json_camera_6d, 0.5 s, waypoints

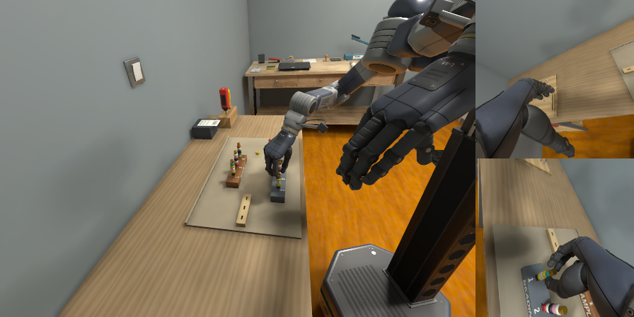R 144 46 788, 8 83 56, -81 38 -45, 16, tips 15 31 124, 24 63 126, 6 62 125, -10 40 66, -22 40 59. L 204 7 316, 8 83 55, 98 -15 8, 96, tips 15 12 123, 21 -106 124, 4 -106 125, -13 -107 122, -28 -104 102. Base. Camera 1402, -8 -83 -55
{"right": {"position": [0.144, 0.046, 0.788], "rotation": [0.587, 0.414, -0.695, -0.805, 0.383, -0.452], "gripper": 0.016, "thumb": [0.015, 0.031, 0.124], "index": [0.024, 0.063, 0.126], "middle": [0.006, 0.062, 0.125], "ring": [-0.010, 0.040, 0.066], "little": [-0.022, 0.040, 0.059]}, "left": {"position": [0.204, 0.007, 0.316], "rotation": [-0.154, -0.530, 0.834, 0.984, -0.154, 0.084], "gripper": 0.096, "thumb": [0.015, 0.012, 0.123], "index": [0.021, -0.106, 0.124], "middle": [0.004, -0.106, 0.125], "ring": [-0.013, -0.107, 0.122], "little": [-0.028, -0.104, 0.102]}, "base": [0.000, 0.000, 0.000]}

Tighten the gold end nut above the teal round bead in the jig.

{"right": {"position": [0.140, 0.045, 0.789], "rotation": [0.996, -0.084, -0.020, 0.030, 0.554, -0.832], "gripper": 0.017, "thumb": [0.015, 0.031, 0.124], "index": [0.024, 0.063, 0.126], "middle": [0.006, 0.063, 0.125], "ring": [-0.010, 0.040, 0.065], "little": [-0.021, 0.039, 0.060]}, "left": {"position": [0.204, 0.007, 0.316], "rotation": [-0.154, -0.530, 0.834, 0.984, -0.155, 0.083], "gripper": 0.096, "thumb": [0.015, 0.012, 0.123], "index": [0.021, -0.106, 0.124], "middle": [0.004, -0.106, 0.125], "ring": [-0.013, -0.107, 0.122], "little": [-0.028, -0.104, 0.102]}, "base": [0.000, 0.000, 0.000]}
